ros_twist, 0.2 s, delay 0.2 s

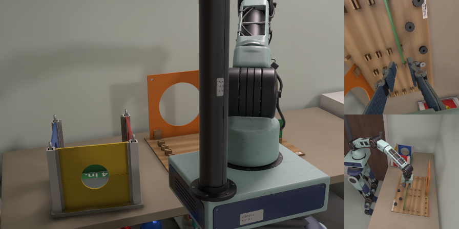R 591 -286 165, -2 21 -98, -100 2 2, 30. Base. Camera -786 460 696, 89 -31 -33, -34 -94 -2

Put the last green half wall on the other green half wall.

twist: {linear: {x: -0.008, y: 0.004, z: -0.106}, angular: {x: 0.06, y: -0.05, z: -0.03}}
gripper: {position: 0.030}
cmd_vel: {linear: {x: 0.000, y: 0.000}, angular: {z: 0.00}}
